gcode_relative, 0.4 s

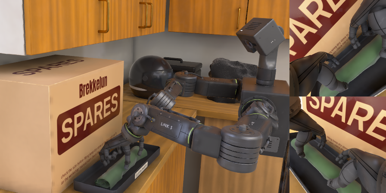R 474 266 43, -4 34 -94, 99 13 0, 55, tips 13 6 104, 20 73 105, 5 73 105, -8 34 55, -18 33 50. L 484 368 41, 0 0 -100, -100 10 0, 54, tips 13 -6 105, 20 -73 105, 5 -73 105, -8 -34 56, -18 -32 50. Base. Camera 136 1310 515, 26 -93 -25, -96 -28 4

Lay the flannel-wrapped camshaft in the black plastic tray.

T1 G91 G1 X-46.4 Y5.1 Z41.7 A0.0 B0.0 C0.0 S54.5
T2 G91 G1 X-46.5 Y4.5 Z42.1 A0.0 B0.0 C0.0 S54.2
